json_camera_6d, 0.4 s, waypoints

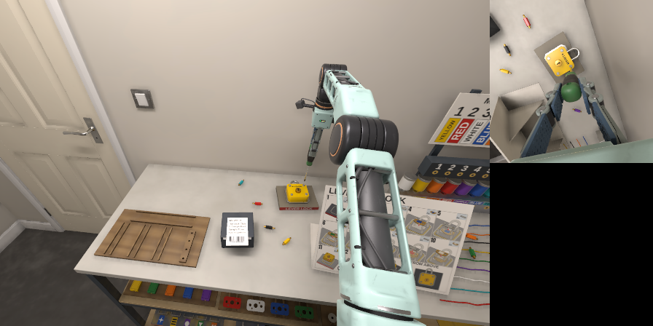R 264 -56 855, 1 73 68, 25 -66 71, 31. Base. Camera 773, 0 -77 -63
{"arm": {"position": [0.264, -0.056, 0.855], "rotation": [-0.969, -0.165, 0.186, 0.248, -0.662, 0.707], "gripper": 0.031}, "base": [0.000, 0.000, 0.000]}

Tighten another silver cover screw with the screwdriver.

{"arm": {"position": [0.264, -0.057, 0.855], "rotation": [-0.992, -0.081, 0.097, 0.126, -0.679, 0.723], "gripper": 0.000}, "base": [0.000, 0.000, 0.000]}
